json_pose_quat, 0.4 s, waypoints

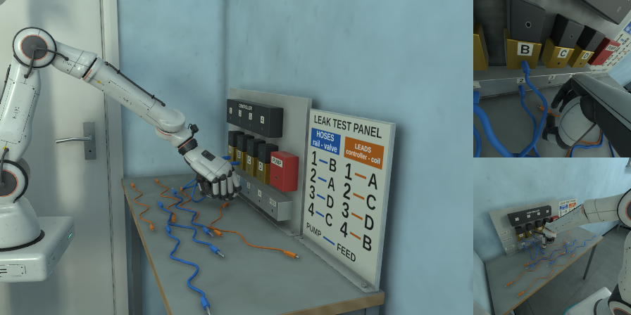R 653 123 24, 11 20 -97, 86 -51 -1, 9, tips 24 45 155, 25 89 157, 9 62 106, -14 57 94, -30 56 85. Base. Camera 545 -1131 436, 12 97 -21, 99 -12 2
{"arm": {"position": [0.653, 0.123, 0.024], "rotation": [0.061, -0.864, -0.491, -0.099], "gripper": 0.009, "thumb": [0.024, 0.045, 0.155], "index": [0.025, 0.089, 0.157], "middle": [0.009, 0.062, 0.106], "ring": [-0.014, 0.057, 0.094], "little": [-0.030, 0.056, 0.085]}, "base": [0.000, 0.000, 0.000]}

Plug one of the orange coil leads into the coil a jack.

{"arm": {"position": [0.659, 0.125, 0.022], "rotation": [0.055, -0.876, -0.468, -0.103], "middle": [0.009, 0.061, 0.106], "little": [-0.029, 0.056, 0.085]}}
